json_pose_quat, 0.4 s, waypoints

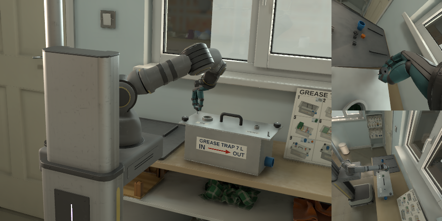R 553 -80 183, 0 0 -100, 66 75 0, 19, tips 13 24 104, 18 56 105, 3 56 105. Base. Camera -1167 -706 692, 88 39 -28, 42 -91 3
{"arm": {"position": [0.553, -0.080, 0.183], "rotation": [0.000, 0.356, 0.935, -0.001], "gripper": 0.019, "thumb": [0.013, 0.024, 0.104], "index": [0.018, 0.056, 0.105], "middle": [0.003, 0.056, 0.105]}, "base": [0.000, 0.000, 0.000]}

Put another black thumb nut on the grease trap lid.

{"arm": {"position": [0.553, -0.080, 0.181], "gripper": 0.005, "thumb": [0.014, 0.040, 0.099], "index": [0.017, 0.046, 0.102], "middle": [0.004, 0.049, 0.103]}}
